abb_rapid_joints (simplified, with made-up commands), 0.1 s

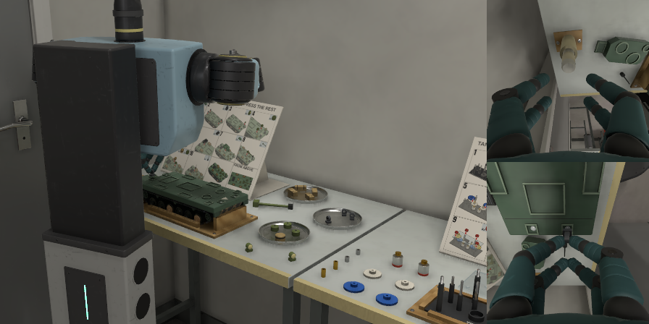R joints 83 -12 -104 78 -98 69 109, 363 178 894, 4 14 -99, -96 29 0, 3, tips 19 -11 131, 19 9 130, -19 6 131, -19 -6 131. L joints 79 44 -84 62 -98 99 -95, 531 366 937, -24 10 -97, -39 -92 0, 48, tips 19 32 131, 19 -32 131, -19 -32 131, -19 31 131. Torso joints 736. Base. Camera -1081 -774 1449, 87 39 -30, 41 -91 0
T_ROB_R: MoveAbsJ [82.7,-12.3,-103.6,77.6,-97.6,68.5,108.9], v10, fine, tool0;
T_ROB_R: g_MoveTo 2.9;
T_ROB_R: Set_thumb [18.6,-10.5,130.8];
T_ROB_R: Set_index [18.6,8.6,130.2];
T_ROB_R: Set_middle [-18.6,6.2,131.5];
T_ROB_R: Set_ring [-18.6,-6.2,131.5];
T_ROB_L: MoveAbsJ [78.8,43.9,-84.2,61.6,-97.8,99.0,-95.4], v10, fine, tool0;
T_ROB_L: g_MoveTo 47.5;
T_ROB_L: Set_thumb [18.6,31.8,131.3];
T_ROB_L: Set_index [18.6,-31.9,130.9];
T_ROB_L: Set_middle [-18.6,-31.7,130.7];
T_ROB_L: Set_ring [-18.6,31.5,130.7];
Set_torso [736.4];
Set_base [0.0,0.0,0.0];

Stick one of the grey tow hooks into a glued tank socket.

T_ROB_R: MoveAbsJ [82.5,-13.1,-104.3,76.8,-97.9,68.9,109.5], v40, fine, tool0;
T_ROB_R: g_MoveTo 0.0;
T_ROB_R: Set_thumb [18.6,-8.4,130.2];
T_ROB_R: Set_index [18.6,5.1,128.9];
T_ROB_R: Set_middle [-18.6,0.0,128.2];
T_ROB_R: Set_ring [-18.6,0.0,128.2];
T_ROB_L: g_MoveTo 48.0;
T_ROB_L: Set_thumb [18.6,32.0,131.3];
T_ROB_L: Set_index [18.6,-32.4,131.7];
T_ROB_L: Set_middle [-18.6,-31.5,130.7];
T_ROB_L: Set_ring [-18.6,31.4,130.7];
